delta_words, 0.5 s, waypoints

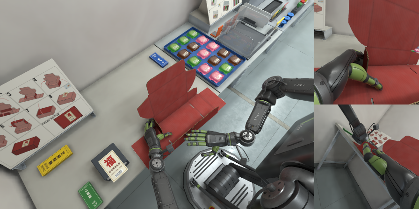R 217 826 213, -54 84 2, -84 -54 2, 43, tips 74 92 59, 26 143 96, 4 158 95, -17 149 92, -38 124 84. L 19 802 306, 43 59 68, 71 25 -66, 96, tips 32 14 122, 21 -99 126, 4 -107 125, -12 -107 122, -28 -105 102. Base. Camera 1597, 0 87 48, 100 0 0

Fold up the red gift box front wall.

R right 5 up 10 away 25 tipright 9 close 2t500500500i500500500m500495506r498495506l493498503 L right 2 down 8 tipaway 1 cw 1 tipleft 2t476501499i501506502m500500500r500501500l500502501 B500500500
